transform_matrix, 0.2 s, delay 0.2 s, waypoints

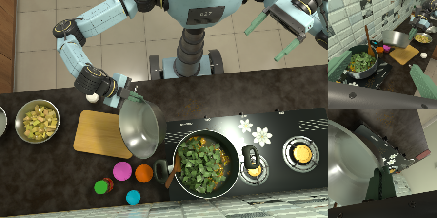R 428 -287 383, 15 65 -75, -89 42 19, 3. L 355 104 598, 54 -73 -42, -84 -49 -22, 110. Camera 667 -205 1276, -21 1 -98, 9 100 -1
right matrix: -0.436 -0.888 0.148 0.428 -0.635 0.420 0.649 -0.287 -0.638 0.188 -0.746 0.383; gripper: 0.003
left matrix: 0.043 -0.840 0.540 0.355 -0.473 -0.493 -0.730 0.104 0.880 -0.224 -0.419 0.598; gripper: 0.110

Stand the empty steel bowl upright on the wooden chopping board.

right matrix: -0.360 -0.910 0.207 0.412 -0.802 0.415 0.429 -0.355 -0.477 -0.012 -0.879 0.323; gripper: 0.000
left matrix: 0.043 -0.840 0.541 0.355 -0.473 -0.494 -0.729 0.104 0.880 -0.225 -0.419 0.598
